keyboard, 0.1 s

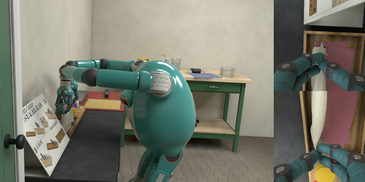R -391 517 1865, 0 100 0, -100 0 -1, 0, tips 0 -6 145, 12 6 146, -12 7 146. L -391 520 1688, 0 98 -17, -100 -1 0, 0, tips 0 7 144, 12 0 145, -12 -5 146. Base. Camera 1461, 1 22 98, 100 -5 0

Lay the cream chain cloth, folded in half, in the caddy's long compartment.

R> d6 f3 L> d7 f3 s1
